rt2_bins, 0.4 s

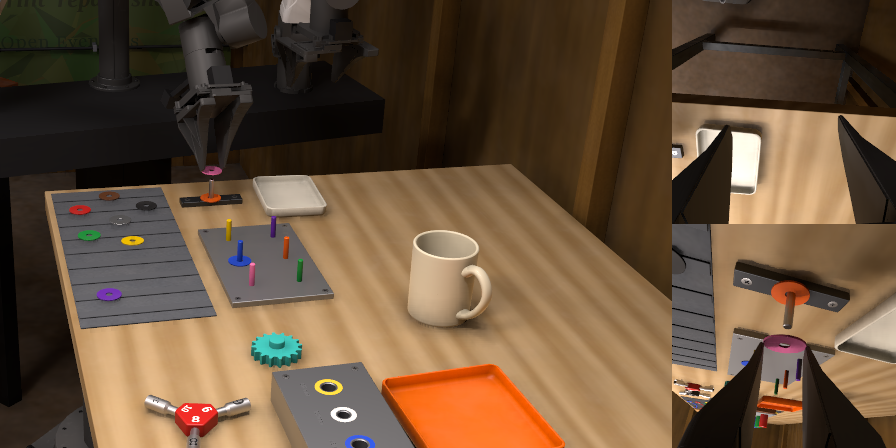R 406 2 884, 61 -3 -79, -2 100 -5, 28. L 308 207 963, 0 1 -100, -1 100 1, 75. Camera 1799 -567 1493, -79 44 -42, 46 89 7

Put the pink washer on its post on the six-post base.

0 132 129 131 129 126 131 170 128 128 128 128 128 128 0
